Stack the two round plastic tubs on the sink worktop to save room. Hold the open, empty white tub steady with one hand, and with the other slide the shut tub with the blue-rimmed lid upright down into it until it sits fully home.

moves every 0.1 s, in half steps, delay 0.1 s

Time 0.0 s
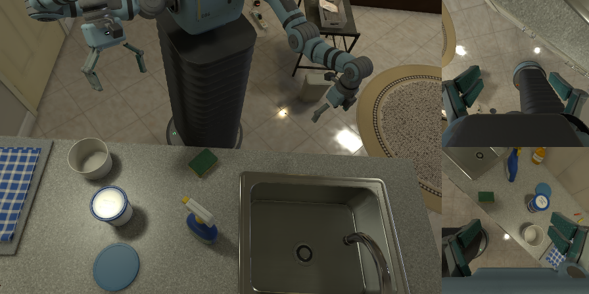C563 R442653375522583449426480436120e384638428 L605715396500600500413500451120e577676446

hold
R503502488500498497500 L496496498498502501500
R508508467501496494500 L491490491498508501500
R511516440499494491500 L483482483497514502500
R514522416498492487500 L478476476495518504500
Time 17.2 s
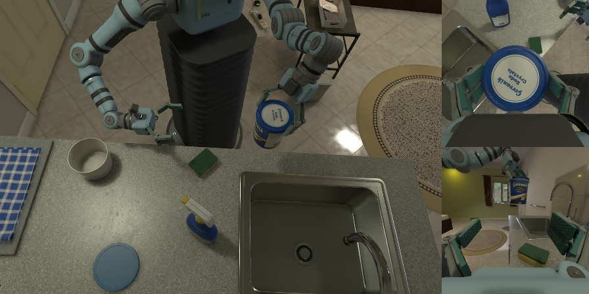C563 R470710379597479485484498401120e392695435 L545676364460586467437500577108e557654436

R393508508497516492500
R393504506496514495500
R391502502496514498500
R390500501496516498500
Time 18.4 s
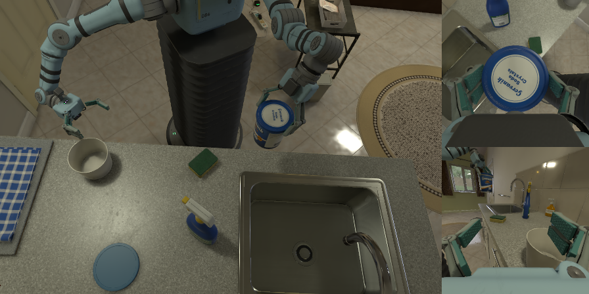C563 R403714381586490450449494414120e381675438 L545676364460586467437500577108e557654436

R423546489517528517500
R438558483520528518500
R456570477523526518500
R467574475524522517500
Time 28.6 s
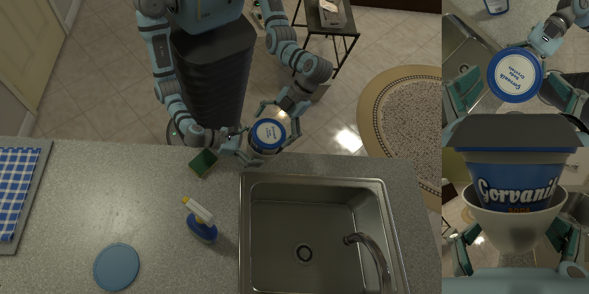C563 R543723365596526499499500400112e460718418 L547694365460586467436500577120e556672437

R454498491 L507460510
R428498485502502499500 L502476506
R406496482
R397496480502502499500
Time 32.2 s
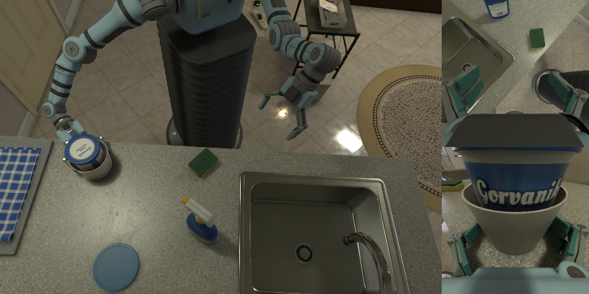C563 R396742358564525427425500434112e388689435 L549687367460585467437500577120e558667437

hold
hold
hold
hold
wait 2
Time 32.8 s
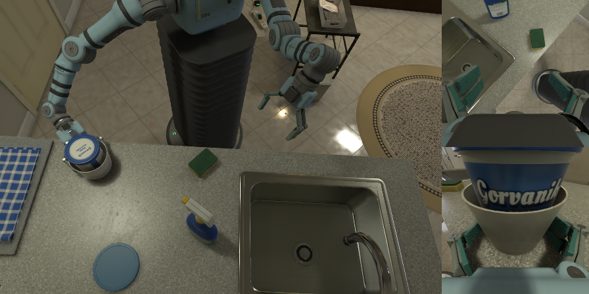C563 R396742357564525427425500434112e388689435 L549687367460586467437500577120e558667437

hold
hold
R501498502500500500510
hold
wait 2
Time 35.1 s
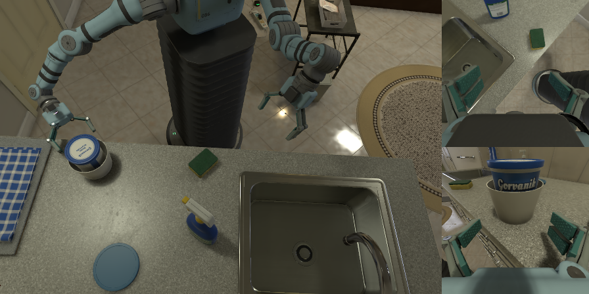C563 R382738373564526428425501434120e385686440 L549687367460586467437500577120e558667437

hold
hold
hold
hold
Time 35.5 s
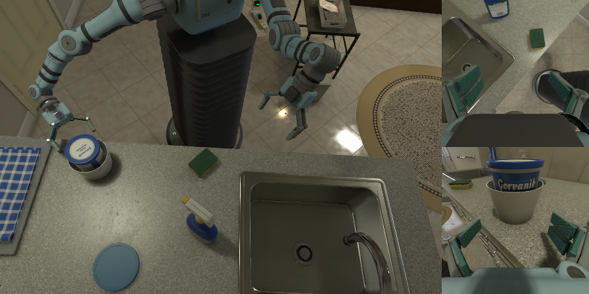C563 R382738373564526428425501434120e385686440 L549687367460586467437500577120e558667437

done
